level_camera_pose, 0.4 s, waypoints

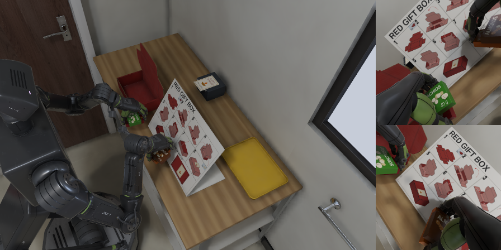R -100 1077 689, 2 100 2, 66 -3 75, 81, tips 16 -2 125, 21 95 127, 4 93 125, -12 94 122, -28 93 108. L -220 1080 859, 0 100 0, -94 -1 -33, 80, tips 15 0 125, 21 -95 126, 3 -96 125, -12 -96 122, -28 -93 108. Base. Camera 1188, 2 79 61, 100 -3 0
R475769422502600502566497575081t500500500i500500500m500500500r500500500l500500500 L445770465500600500406499467080t500500500i500500500m500500500r500500500l500500500 B500500500

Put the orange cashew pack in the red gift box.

R475769422502600502566497575066t498511501i500499500m500493500r500497500l501501500 L445770465500600500406499467066t500490501i500504500m500502500r500502500 B519608481
